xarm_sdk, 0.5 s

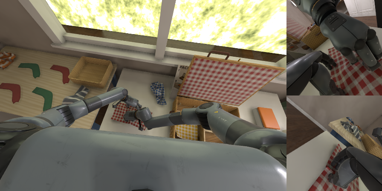R 308 129 776, 0 3 -100, 12 99 3, 22, tips 17 29 122, 25 68 124, 6 67 124, -13 41 59. L 411 115 777, -1 -2 -100, 11 99 -2, 69, tips 17 0 123, 27 -86 125, 6 -85 125, -13 -40 67. Base. Head 6 63. Camera 113 7 1602, 45 5 -89, 10 -99 0
right.set_servo_cartesian([307.8, 128.9, 776.4, 178.1, 0.1, 173.3])
right.set_gripper_position(192)
right.move_thumb(17.4, 29.4, 122.2)
right.move_index(25.4, 67.7, 123.8)
right.move_middle(5.6, 67.3, 123.7)
right.move_ring(-13.3, 41.0, 58.7)
left.set_servo_cartesian([410.9, 115.2, 777.0, -178.7, -0.3, 173.8])
left.set_gripper_position(611)
left.move_thumb(16.8, -0.1, 122.9)
left.move_index(27.1, -85.7, 124.6)
left.move_middle(5.6, -85.4, 124.7)
left.move_ring(-13.1, -40.5, 66.9)
base.move(0.0, 0.0, 0.0)
head.move(5.8, 62.9)

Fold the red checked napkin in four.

right.set_servo_cartesian([308.8, 129.9, 781.2, 178.7, 0.2, 173.3])
right.set_gripper_position(275)
right.move_thumb(16.9, 22.2, 123.8)
right.move_index(25.4, 70.9, 125.1)
right.move_middle(5.6, 71.5, 124.5)
right.move_ring(-13.3, 40.1, 66.3)
left.set_servo_cartesian([409.1, 114.4, 778.0, -178.8, -0.4, 173.8])
left.set_gripper_position(539)
left.move_thumb(16.7, -9.4, 123.7)
left.move_index(26.8, -85.9, 124.6)
left.move_middle(5.6, -85.9, 124.9)
left.move_ring(-13.2, -40.5, 67.1)
